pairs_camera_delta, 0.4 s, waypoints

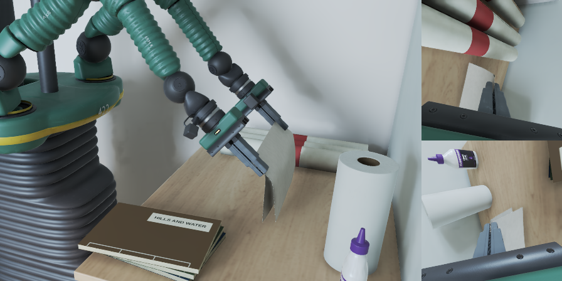R 114 64 939, 71 70 3, -63 62 46, 2. L 211 -39 1214, 70 71 1, 64 -62 -45, 2. Base. Camera 1392, 3 -93 -37

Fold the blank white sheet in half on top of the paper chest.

R: position x=+2 y=+3 z=-1 rotation rx=-1.5 ry=+1.0 rz=-2.3 grip=+3 | L: position x=+1 y=+1 z=+1 rotation rx=-0.5 ry=+0.6 rz=-3.1 grip=-2 | base forward=+0 left=+0 turn_left=+0.0
